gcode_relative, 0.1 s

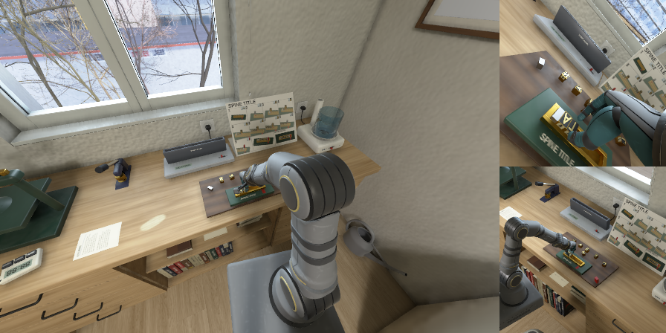R 472 73 69, 0 0 -100, 99 16 0, 14, tips 13 20 104, 13 55 106, 5 38 53. Camera 18 143 683, 68 -14 -72, -20 -98 0

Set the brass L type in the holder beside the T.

G91 G1 X9.4 Y-12.2 Z2.5 A0.1 B0.4 C-5.5 S20.1
M100 (thumb) 0.0 1.4 0.0
M100 (middle) 0.0 -1.0 1.0
